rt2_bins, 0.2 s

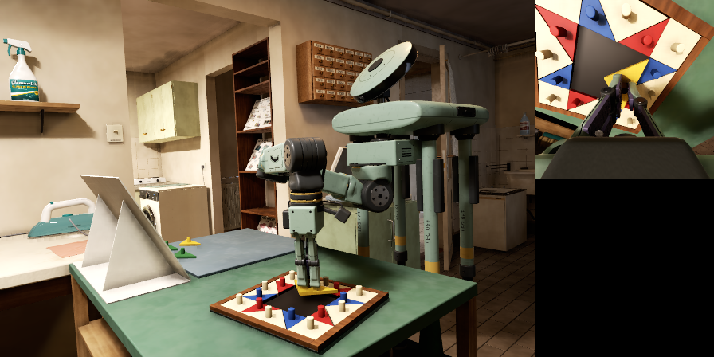R 723 239 48, 0 0 -100, -82 -57 0, 9. Base. Camera 1194 773 294, -58 -81 -6, -81 58 -5

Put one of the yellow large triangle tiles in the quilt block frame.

0 127 128 122 128 128 128 255 128 128 128
